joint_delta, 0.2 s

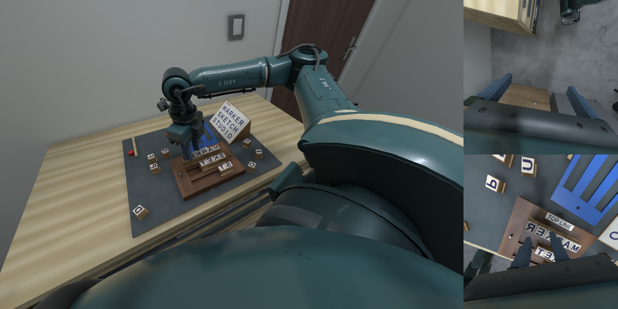R joints 99 55 -99 114 -86 86 35, 419 -225 85, 2 1 -100, 39 -92 0, 36. L joints 99 89 -85 114 -84 102 -82, 349 430 147, 1 -1 -100, -95 30 -2, 110. Torso joints 364. Base. Head -46 46. Camera 85 -58 433, 48 -50 -72, -72 -69 0

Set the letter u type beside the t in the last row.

R498469496456506496246500 L498500499500499498499500 T501 B500500500 E501500
